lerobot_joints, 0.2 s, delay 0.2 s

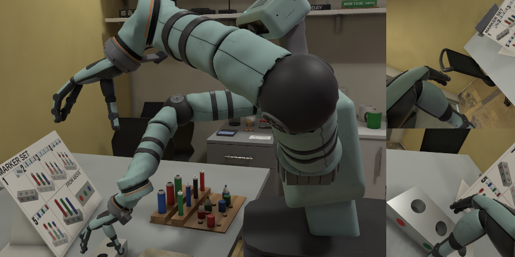R joints 101 15 -103 77 -146 75 -96, 553 72 58, 0 0 -100, 100 -5 0, 81, tips 13 -10 103, 20 89 104, 5 89 105. L joints 8 119 38 115 122 -87 67, 447 328 457, 15 11 -98, -99 3 -15, 81, tips 13 10 103, 18 -89 104, 3 -90 105. Torso joints 194. Base. Camera 156 996 610, 16 -96 -24, -99 -15 -3
{"right_j1.pos": 101.2, "right_j2.pos": 14.8, "right_j3.pos": -103.4, "right_j4.pos": 77.1, "right_j5.pos": -146.3, "right_j6.pos": 74.6, "right_j7.pos": -96.3, "right_grip.pos": 100, "right_thumb_x.pos": 12.7, "right_thumb_y.pos": -10.5, "right_thumb_z.pos": 103.3, "right_index_x.pos": 19.9, "right_index_y.pos": 88.9, "right_index_z.pos": 104.3, "right_middle_x.pos": 5.3, "right_middle_y.pos": 89.4, "right_middle_z.pos": 105.3, "left_j1.pos": 8.2, "left_j2.pos": 118.6, "left_j3.pos": 37.7, "left_j4.pos": 115.4, "left_j5.pos": 122.5, "left_j6.pos": -87.4, "left_j7.pos": 66.6, "left_grip.pos": 100, "left_thumb_x.pos": 12.7, "left_thumb_y.pos": 10.3, "left_thumb_z.pos": 103.3, "left_index_x.pos": 17.8, "left_index_y.pos": -89.0, "left_index_z.pos": 104.3, "left_middle_x.pos": 3.5, "left_middle_y.pos": -89.5, "left_middle_z.pos": 105.3, "t1.pos": 194.4, "forward.pos": 0.0, "left.pos": 0.0, "turn_left.pos": 0.0}

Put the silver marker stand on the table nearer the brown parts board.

{"right_j1.pos": 97.2, "right_j2.pos": 12.0, "right_j3.pos": -105.2, "right_j4.pos": 72.8, "right_j5.pos": -148.6, "right_j6.pos": 71.8, "right_j7.pos": -94.3, "right_grip.pos": 100, "right_thumb_x.pos": 12.6, "right_thumb_y.pos": -10.2, "right_thumb_z.pos": 103.3, "right_index_x.pos": 20.0, "right_index_y.pos": 89.0, "right_index_z.pos": 104.3, "right_middle_x.pos": 4.9, "right_middle_y.pos": 89.5, "right_middle_z.pos": 105.3, "left_j1.pos": 8.2, "left_j2.pos": 118.6, "left_j3.pos": 37.7, "left_j4.pos": 115.4, "left_j5.pos": 122.5, "left_j6.pos": -87.5, "left_j7.pos": 66.6, "left_grip.pos": 100, "left_thumb_x.pos": 12.7, "left_thumb_y.pos": 10.3, "left_thumb_z.pos": 103.3, "left_index_x.pos": 17.8, "left_index_y.pos": -89.0, "left_index_z.pos": 104.3, "left_middle_x.pos": 3.5, "left_middle_y.pos": -89.5, "left_middle_z.pos": 105.3, "t1.pos": 194.5, "forward.pos": 0.0, "left.pos": 0.0, "turn_left.pos": 0.0}
